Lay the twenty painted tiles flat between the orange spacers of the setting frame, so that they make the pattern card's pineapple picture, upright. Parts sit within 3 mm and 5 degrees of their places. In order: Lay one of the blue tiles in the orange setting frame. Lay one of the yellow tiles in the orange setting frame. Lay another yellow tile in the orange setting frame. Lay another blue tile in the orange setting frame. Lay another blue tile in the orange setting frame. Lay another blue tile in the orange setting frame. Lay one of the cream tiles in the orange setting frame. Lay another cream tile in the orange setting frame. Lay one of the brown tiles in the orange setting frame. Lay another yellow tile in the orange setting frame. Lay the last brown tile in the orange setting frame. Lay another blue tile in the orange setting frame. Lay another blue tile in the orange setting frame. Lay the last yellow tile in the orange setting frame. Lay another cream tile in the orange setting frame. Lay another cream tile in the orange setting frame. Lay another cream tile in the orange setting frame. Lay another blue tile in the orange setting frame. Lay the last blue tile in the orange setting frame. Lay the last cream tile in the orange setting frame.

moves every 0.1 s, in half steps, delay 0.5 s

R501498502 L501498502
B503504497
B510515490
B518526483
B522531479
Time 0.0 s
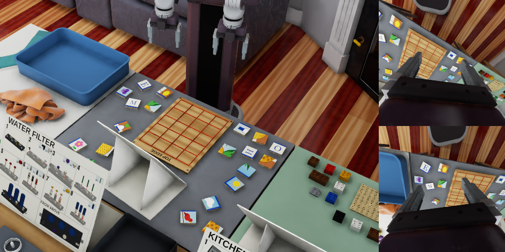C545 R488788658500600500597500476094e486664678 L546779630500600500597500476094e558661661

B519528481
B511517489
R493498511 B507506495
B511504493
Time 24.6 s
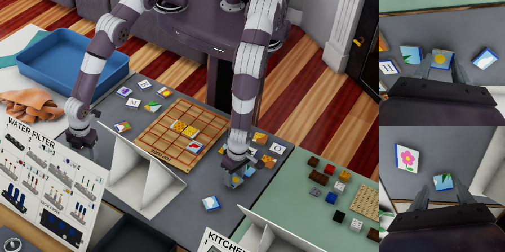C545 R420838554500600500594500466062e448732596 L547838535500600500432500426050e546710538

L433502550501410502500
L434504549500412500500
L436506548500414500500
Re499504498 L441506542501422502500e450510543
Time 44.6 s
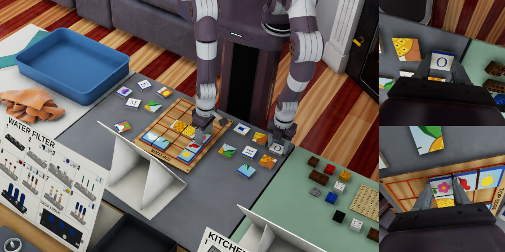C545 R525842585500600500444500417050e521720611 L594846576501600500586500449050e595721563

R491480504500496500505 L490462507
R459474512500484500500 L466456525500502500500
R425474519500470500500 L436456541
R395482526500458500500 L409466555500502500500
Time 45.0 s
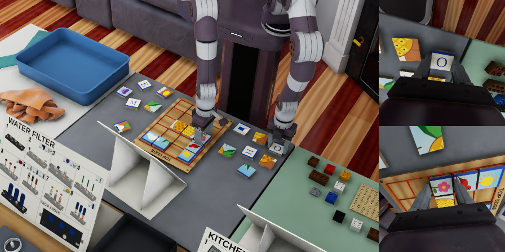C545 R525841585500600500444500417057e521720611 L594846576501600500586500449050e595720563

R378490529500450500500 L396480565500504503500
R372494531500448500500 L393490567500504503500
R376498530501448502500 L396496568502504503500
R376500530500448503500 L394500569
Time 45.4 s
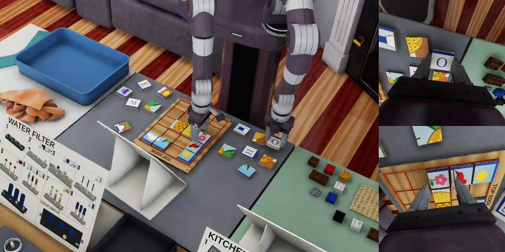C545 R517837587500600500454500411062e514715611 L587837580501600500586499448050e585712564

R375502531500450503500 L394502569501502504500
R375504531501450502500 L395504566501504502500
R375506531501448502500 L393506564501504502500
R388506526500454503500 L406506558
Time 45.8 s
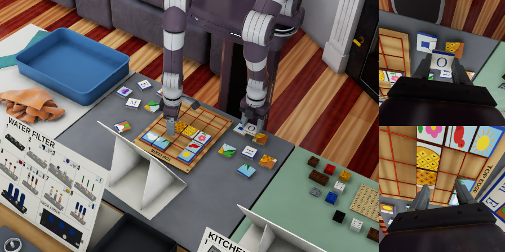C545 R490836592501600500491500400062e494712614 L563835594501600499584498446050e551711577

R408504522500462503500 L422504549502502503500
R441500513501474502500 L449500532
R470498507501486502500 L474500516
R490498503 L492500506
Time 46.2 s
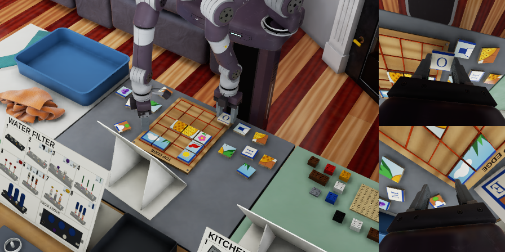C545 R463837598501600500529499404062e474714620 L540835608501600499583498444050e527711603

hold
hold
hold
hold
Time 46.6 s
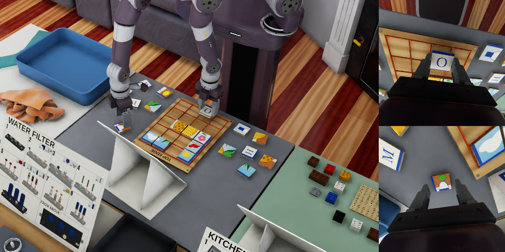C545 R449837602501600500548499412062e465717625 L528836616500600500583500444050e522710614

R503498500
R504496499
L504498499
hold
hold
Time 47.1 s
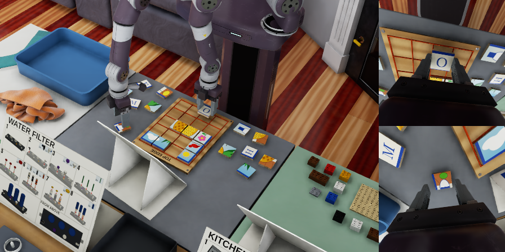C545 R448837602501600500548499412062e465717625 L528836616500600500583500443050e522710614

L501500502
hold
hold
hold
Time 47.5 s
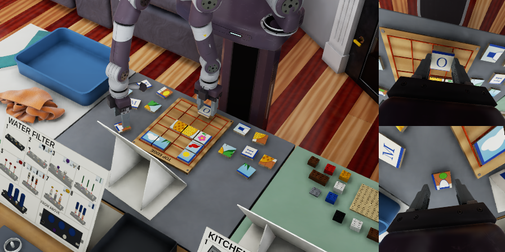C545 R448837602501600500548500412062e465717625 L528836616500600500583500443050e522710614

hold
R503518500 L503512500
R504536499500500503500 L501526502
R503536498 L501528502
R502526499 L503520500500500500500
R501516502 L503512500
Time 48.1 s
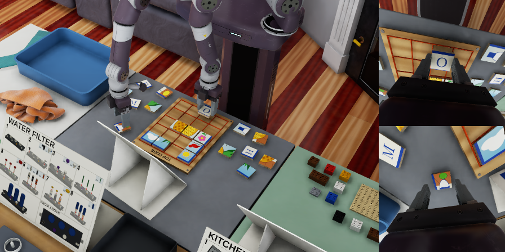C545 R448837602501600500548500412062e465717625 L528836616500600500583500444050e522710614

R502506503 L503506500
hold
R503498500500498500484 L500498500500500500510
L500498500500500500507
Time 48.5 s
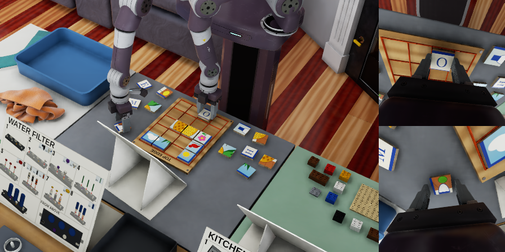C545 R448845601500600500548500412062e465724624 L528842616500600500583500444050e521716614

hold
hold
R503496500 L503496500
R504480502 L504488499
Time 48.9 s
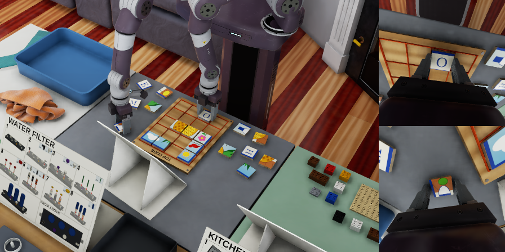C545 R448846601500600500548500412062e465725624 L528843616500600500583500444050e521717614

R510462503 L510478497500506500505
R534454513500492500500 L536474484500526500500
R562454522500484500500 L561474468500546500500
R587464529502478499500 L584480456500562500500
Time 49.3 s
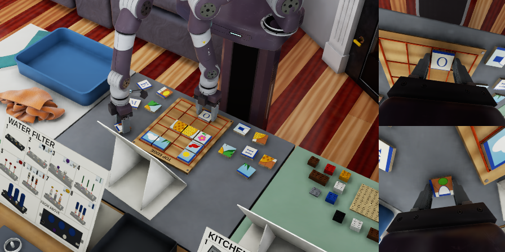C545 R449846601500600500549500413050e465725624 L528843616500600500583500443057e521716614

R598478533502474499500 L597488450500574500500
R602492535502474499500 L603494448500578500500
R605500536502474499500e566492492 L603498448500578500500
R603504537502474499500 L601504449497578500500
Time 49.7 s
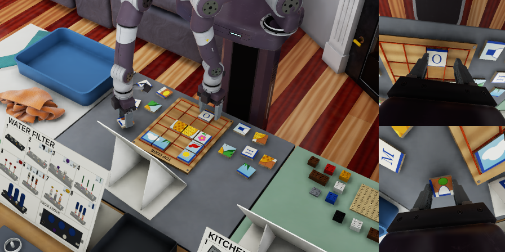C545 R453838603499600499552500415050e467718624 L533838613500600500574500433062e522713612

R601506538500474500500 L600506450497576500500
R589506535500476500500 L589506456499568498500
R573504529500480500500 L575506461498558497500
R547502521500486497500 L548502475498538497500
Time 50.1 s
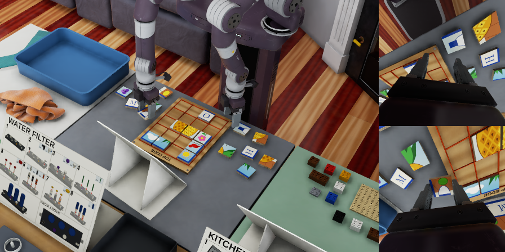C545 R477835611500600500569500427050e482709622 L556836600499600501521501402062e542713584

R524502512500492497500 L523500488498518497500
R508500504 L508498497499508498500
Re513506572 L503498500499502498500
Re512506575
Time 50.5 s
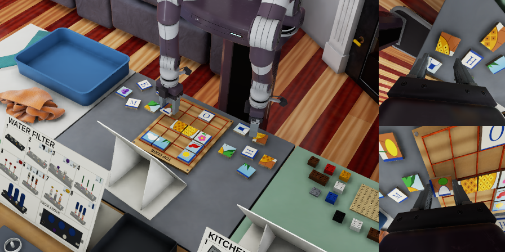C545 R496836618499600500580501441050e497709620 L575838590499600501470501405062e570715568

hold
hold
hold
R498500504 L497498502
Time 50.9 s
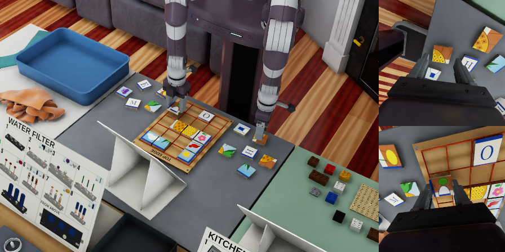C545 R499836619500600500582500443050e499710619 L579838588500600500462500408062e575715567

Re512504575
Re510504576
Re511506573
Re511506573
Re511506573
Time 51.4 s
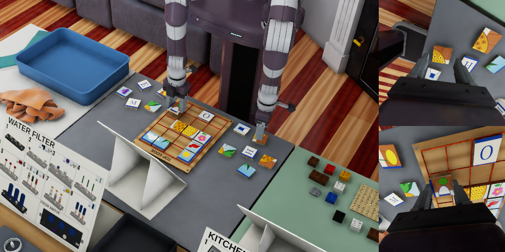C545 R499836619500600500582500443050e499710619 L579838588500600500462500408062e574715567

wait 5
R497512502 L502518503
R495526504 L502536503498500501500
R495526504 L501536502
R497520502 L501526502
R498512501 L500514503500498500500
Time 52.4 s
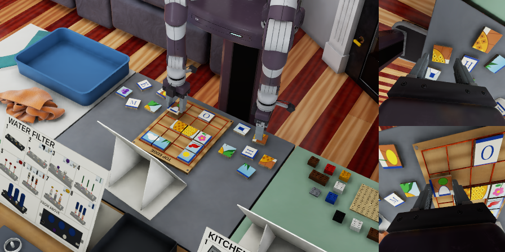C545 R499836619500600500582500443050e499710619 L578838588500600500462500408062e574715567

L500506503
hold
R500500503500500500510 L501498502498500501484
R500500503500500500507
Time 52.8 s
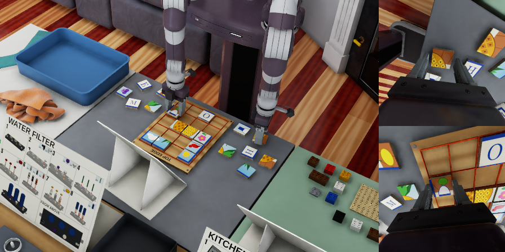C545 R498842619500600501582500443050e498715619 L579845588500600500462500407062e575722567

hold
R501498502
R501496502 L498496501
R500488503 L497480502
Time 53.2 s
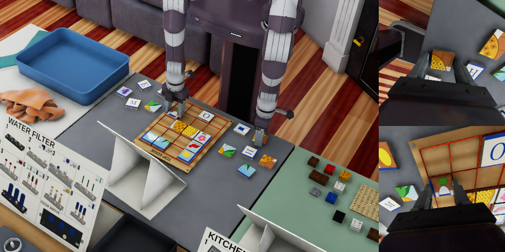C545 R498843619500600500582500443059e498716619 L579846588500600500463500407054e575723567

R497478510500502500505 L491464504500494500500
R491472529500504500500 L462456512500474500500
R484472553500506500500 L431456520502454499500
R477478571498508501500 L402466528502438499500
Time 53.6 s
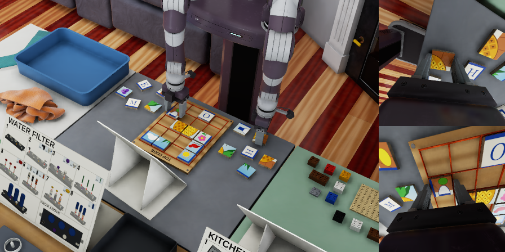C545 R498842619500600500582500443057e498716619 L579846588499600499463499407050e575723567

R475488582500510500500 L389480533500428500500
R475498585500510500500 L385492536501424502500
R476504584500510500500 L384498534501422502500
R479508574500508500500 L383504532501422502500
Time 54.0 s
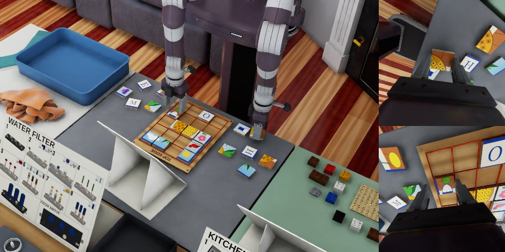C545 R497838623500600500581500442062e497712620 L573839590500600499476499403050e569717568

R486506562501506502500 L386508533501426504500
R490504541501506502500 L398506529501432504500
R495500521 L416504524501444502500
L443502514501462502500
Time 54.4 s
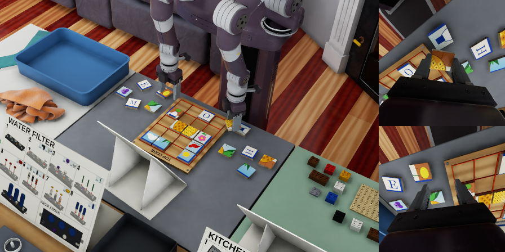C545 R490836643500600499576499435062e483712628 L546835598501600499536499407050e535710590

L473500507501480502500
L490498503
hold
R501500502 L500500500
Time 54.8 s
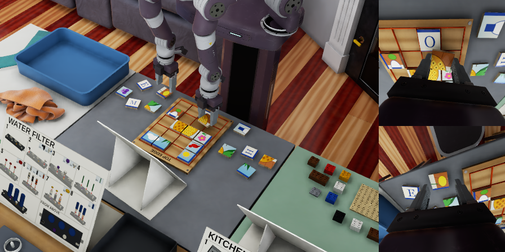C545 R488837652501600499574499432062e475715634 L524836604501600499577499436050e524710605

hold
L502498499500498500500
hold
hold
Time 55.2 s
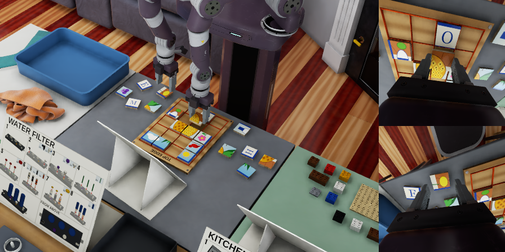C545 R488837652500600500574500432062e475715634 L520836605500600500582500443050e523710606

hold
hold
hold
L503500500
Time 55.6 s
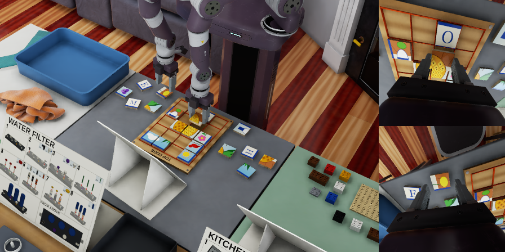C545 R488838652500600500574500432062e475715634 L520837605500600500582500443050e523710606

hold
L503498500
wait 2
R498516501 L504512499
R496534501 L505524496498500501500
R497534502 L503524498
R498526501501498502500 L502518499
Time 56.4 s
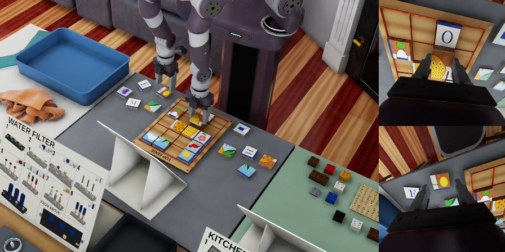C545 R488838652500600500574500432062e475715634 L520837605500600500582500443050e523710606

R501516502 L503510500
R503506500500500500500 L503504500
hold
R501498502500500500484 L501498502500500500510
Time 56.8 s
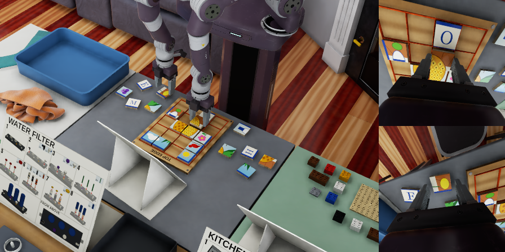C545 R487843652500600500574500432062e474720635 L520841605500600500582500443050e523714605

L501498502500500500507
hold
hold
R503496500 L502498499
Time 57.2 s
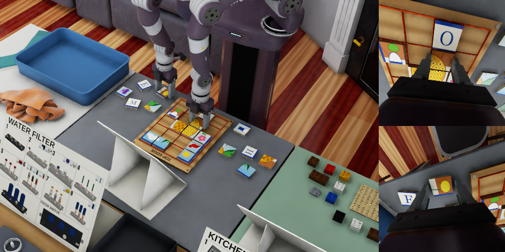C545 R487846652500600500574500433062e474723635 L520843605500600499582500443050e522716605

R503480498 L503488498
R507464493500494500500 L508478494500500500505
R526458471500474500500 L525474472500502500500
R546458447500452500500 L540474446500504500500
R561468424500434500500 L558482426500504500500
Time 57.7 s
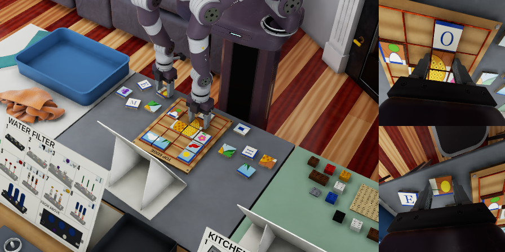C545 R487846652500600500574500433050e474723635 L520842605500600499582500443057e522716605

R572480411500424500500 L567490415500506500500
R577490405499420498500 L569494411500506500500
R575496406499418498500 L569498414499506498500
R574502407499418498500 L569500414499506498500
